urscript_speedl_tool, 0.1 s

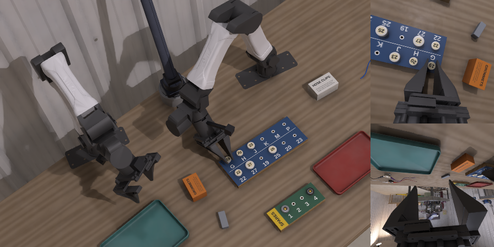R -291 1524 727, 52 78 -34, 45 9 89, 75. L -55 1609 852, 39 78 -49, -79 0 -62, 18. Camera 1649, -10 85 52, 99 11 0

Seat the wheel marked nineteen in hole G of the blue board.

speedl(in_tool([0.000, 0.000, 0.000, 0.00, 0.00, 0.00]), a=5) # right
rq_move(0) # right
speedl(in_tool([-0.007, 0.000, 0.012, -0.02, -0.01, -0.02]), a=5) # left
rq_move(202) # left
